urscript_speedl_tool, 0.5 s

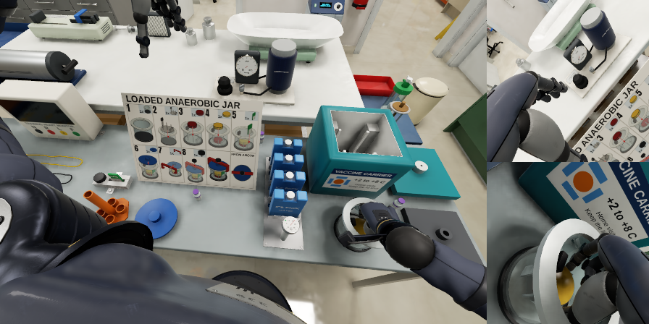R 350 599 190, 24 97 -3, 10 0 100, 36, tips 15 10 125, 15 77 125, 6 45 64, -10 43 56, -22 42 51. L -159 196 438, 0 100 0, -42 0 -91, 96, tips 15 12 123, 21 -106 124, 4 -106 125, -13 -107 122, -28 -104 102. Base. Camera 651, 0 82 57, 100 0 0

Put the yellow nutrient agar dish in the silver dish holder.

speedl(in_tool([-0.001, 0.000, -0.001, 0.00, 0.00, 0.00]), a=5) # right
rq_move(152) # right
set_thumb([0.002, -0.003, 0.000]) # right
set_index([0.000, 0.005, 0.001]) # right
set_middle([0.000, 0.000, 0.000]) # right
set_ring([0.000, 0.000, 0.000]) # right
set_little([0.000, 0.000, 0.000]) # right
speedl(in_tool([0.000, 0.000, 0.000, 0.00, 0.00, 0.00]), a=5) # left
rq_move(0) # left
set_thumb([0.000, 0.000, 0.000]) # left
set_index([0.000, 0.000, 0.000]) # left
set_middle([0.000, 0.000, 0.000]) # left
set_ring([0.000, 0.000, 0.000]) # left
set_little([0.000, 0.000, 0.000]) # left
set_base([0.000, 0.000, 0.000])
